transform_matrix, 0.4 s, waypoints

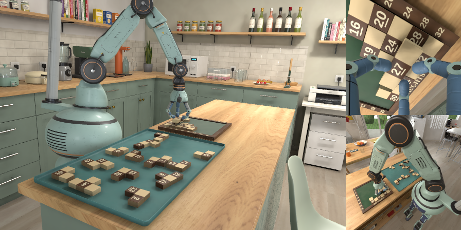R 256 -314 904, 0 -2 -100, 4 100 -2, 35, tips 0 -29 133, 20 13 132, -19 13 132. Base. Camera -940 -890 1245, 87 44 -24, 46 -89 5
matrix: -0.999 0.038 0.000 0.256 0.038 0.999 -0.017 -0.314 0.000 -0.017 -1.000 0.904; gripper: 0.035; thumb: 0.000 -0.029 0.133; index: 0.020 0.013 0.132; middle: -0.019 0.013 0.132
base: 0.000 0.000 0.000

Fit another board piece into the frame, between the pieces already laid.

matrix: -1.000 -0.004 0.006 0.268 -0.004 1.000 -0.021 -0.309 -0.006 -0.021 -1.000 0.897; gripper: 0.020; thumb: 0.000 -0.024 0.130; index: 0.021 0.009 0.132; middle: -0.020 0.008 0.131
